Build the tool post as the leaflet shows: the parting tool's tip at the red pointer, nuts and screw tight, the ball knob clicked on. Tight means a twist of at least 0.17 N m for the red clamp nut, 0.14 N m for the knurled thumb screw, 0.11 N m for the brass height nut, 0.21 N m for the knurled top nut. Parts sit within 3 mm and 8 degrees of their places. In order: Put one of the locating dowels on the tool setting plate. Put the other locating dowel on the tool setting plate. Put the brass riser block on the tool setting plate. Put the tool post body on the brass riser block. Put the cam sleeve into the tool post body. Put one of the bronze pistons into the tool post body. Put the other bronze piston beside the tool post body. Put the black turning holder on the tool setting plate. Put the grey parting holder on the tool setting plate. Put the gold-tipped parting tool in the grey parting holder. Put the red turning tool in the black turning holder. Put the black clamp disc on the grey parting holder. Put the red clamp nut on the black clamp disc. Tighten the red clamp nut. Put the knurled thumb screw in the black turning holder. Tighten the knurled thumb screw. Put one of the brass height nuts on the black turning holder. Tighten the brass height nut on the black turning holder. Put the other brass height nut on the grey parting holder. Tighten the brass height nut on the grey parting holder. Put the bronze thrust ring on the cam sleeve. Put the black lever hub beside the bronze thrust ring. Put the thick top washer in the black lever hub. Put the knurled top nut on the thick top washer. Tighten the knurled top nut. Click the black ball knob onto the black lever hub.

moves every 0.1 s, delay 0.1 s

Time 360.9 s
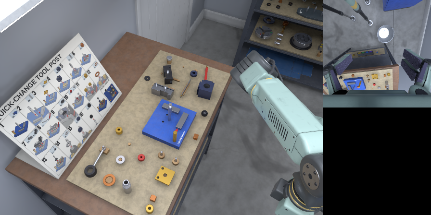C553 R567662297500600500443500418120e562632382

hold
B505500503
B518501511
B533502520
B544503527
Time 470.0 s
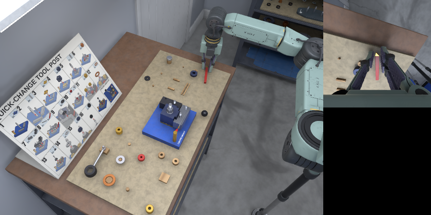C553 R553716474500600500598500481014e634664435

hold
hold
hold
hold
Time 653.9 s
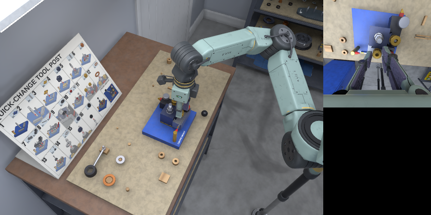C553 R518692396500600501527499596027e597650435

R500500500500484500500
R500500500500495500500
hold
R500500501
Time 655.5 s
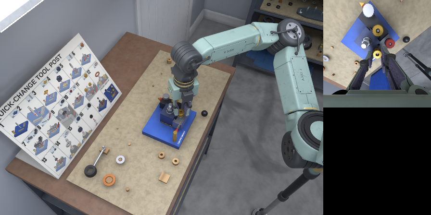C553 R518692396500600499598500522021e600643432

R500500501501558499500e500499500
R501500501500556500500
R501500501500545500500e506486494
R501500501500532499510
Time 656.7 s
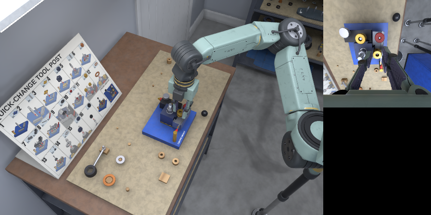C553 R518692396500600499593499464027e600642432

R500501499500444500500
R500500499500444500500e494513504
R500500500500444500500e497506502
R500500500500445500500e501497499
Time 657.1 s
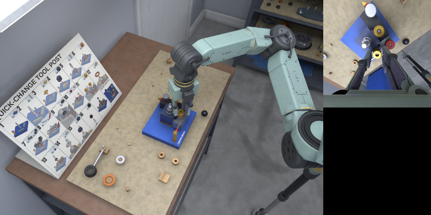C553 R518692396501600500588500547027e597651435

R500500500500445500500e500501500
R500500500500445500500e501499500
R500500500500456500500e501498500
R501500500500469500487
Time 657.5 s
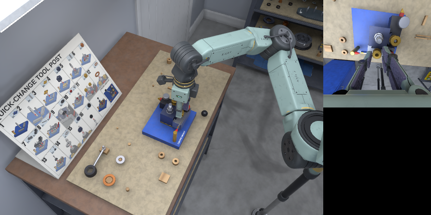C553 R518692396501600500527500596027e597651435

R500500500500483500500
hold
hold
R500500501
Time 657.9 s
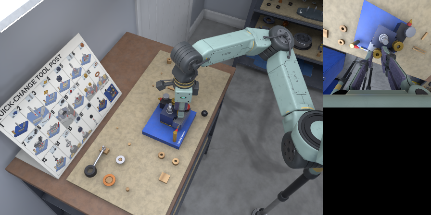C553 R518692396501600500505500600022e596652435

hold
R500500501500504500490
R500500501500524500500
R500500501500545500500
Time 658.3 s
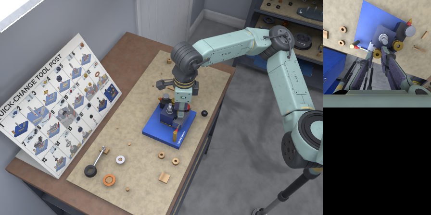C553 R518692396501600500512500599021e596652435

R500500501500555500500
R500500501501557500500e507480493
R500500501501558500500e503490496
R500500501500557500500e500500500
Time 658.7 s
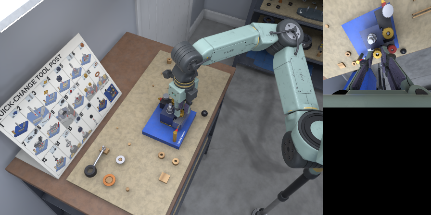C553 R518692395500600500580500560021e599644433

R500500501500557500500e501498499
R500500501500558499500e500500500
R500500501500556499500e501496498
R501500501500554500500
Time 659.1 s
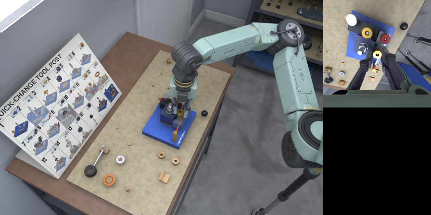C553 R518692396500600499598500478021e600643432

R501500501500544500500e503492497
R501500501500531499510e498504502
R500500501500517499506
hold
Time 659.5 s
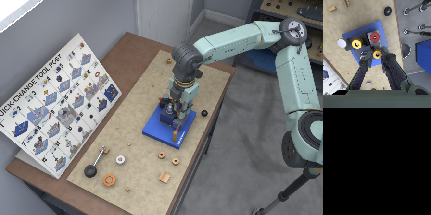C553 R518693396500600499569500428025e601641432

hold
hold
R500500500500500500500
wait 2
R500500500500476500500
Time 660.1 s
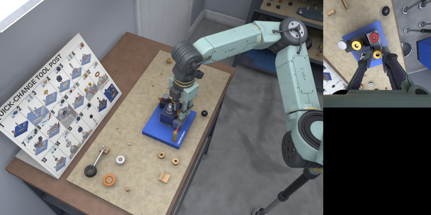C553 R518692396500600499568500426027e601641431

R500500500500453500500e493523509
R500500499500444500500
R500500500500443500500
R500500499500443500500e495511503
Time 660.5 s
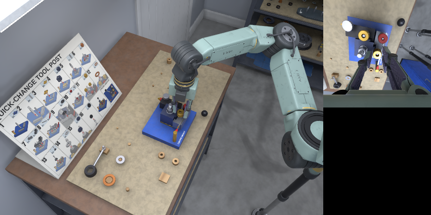C553 R518692396500600499599500484027e598648434

R499501500500443500500e497505501
R500500500500444500500e500497499
R500500500500444500500
R501500500500445500500e500499500
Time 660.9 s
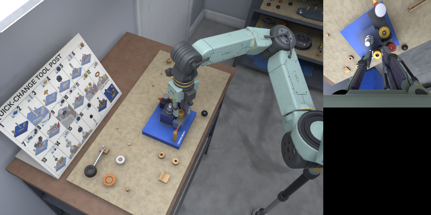C553 R518692396501600500577500564027e597651435

R500500500500447500500
R500499500500456501500e501498499
R500501500500468500487e504493498
R500500500500483500500
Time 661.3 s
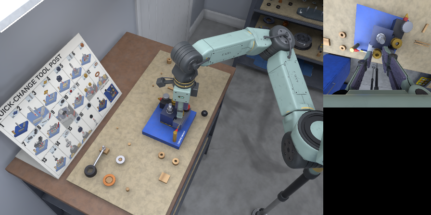C553 R518693396500600500511500599027e597651435

R500500500500494500500
hold
R500500501
hold
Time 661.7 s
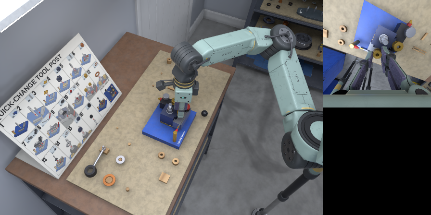C553 R518692396500600500505500600021e597651435

R500500501500501500490
hold
R500500501500505500500
R500500501500524500500
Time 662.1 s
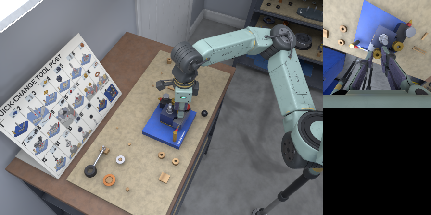C553 R518692396500600500508500600021e597650435

R500500501500545500500
R500500501500555500500
R500500501500558500500e503487495
R500500501500557500500e502495498
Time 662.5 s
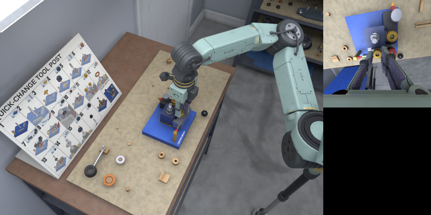C553 R518692396500600500566500576021e600644432

R500500501500557500500e500500500
R500500501500556500500e500502501
R500500500500557500500e500499500
R500500500500556500500e501497499
